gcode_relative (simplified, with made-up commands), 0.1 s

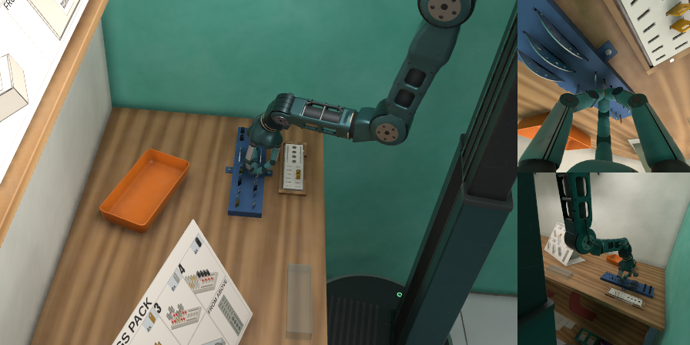R 441 -68 51, 14 22 -97, -47 87 13, 0, tips 0 -8 153, 7 4 152, -6 4 152. Base. Camera 266 1198 1292, 9 -71 -70, -98 -19 6

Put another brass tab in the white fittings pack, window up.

G91 G1 X-1.8 Y-0.5 Z9.8 A0.0 B0.0 C-2.8 S0.0
